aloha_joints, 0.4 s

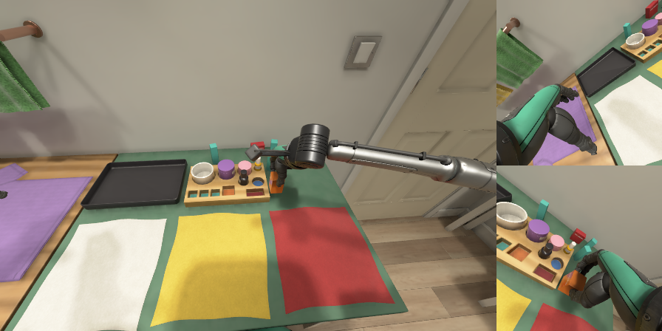R joints 83 54 -85 122 43 -76 75, 496 -129 891, 1 1 -100, 100 -2 1, 31, tips 15 23 124, 23 69 125, 6 69 125, -10 43 56, -22 42 51. L joints 107 125 -83 136 89 -67 11, 330 431 1010, -1 1 -100, -100 0 1, 96, tips 15 12 123, 21 -106 124, 4 -106 125, -13 -107 122, -28 -104 102. Torso joints 228. Base. Head -5 36. Camera 149 -8 1282, 71 -7 -70, -9 -100 1
[1.862, 2.183, -1.448, 2.368, 1.554, -1.175, 0.201, 1.00, 0.015, 0.012, 0.123, 0.021, -0.106, 0.124, 0.004, -0.106, 0.125, -0.013, -0.107, 0.122, -0.028, -0.104, 0.102, 1.456, 0.935, -1.483, 2.137, 0.751, -1.332, 1.301, 0.32, 0.015, 0.023, 0.124, 0.023, 0.069, 0.125, 0.006, 0.069, 0.125, -0.010, 0.043, 0.056, -0.022, 0.042, 0.051, 0.228, 0.000, 0.000, 0.000, -0.087, 0.630]

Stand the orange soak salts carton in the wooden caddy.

[1.863, 2.184, -1.447, 2.367, 1.557, -1.175, 0.199, 1.00, 0.015, 0.012, 0.123, 0.021, -0.106, 0.124, 0.004, -0.106, 0.125, -0.013, -0.107, 0.122, -0.028, -0.104, 0.102, 1.471, 0.712, -1.495, 2.036, 0.728, -1.404, 1.369, 0.17, 0.016, 0.042, 0.119, 0.022, 0.062, 0.123, 0.006, 0.060, 0.122, -0.010, 0.043, 0.056, -0.021, 0.042, 0.051, 0.228, 0.000, 0.000, 0.000, -0.087, 0.628]
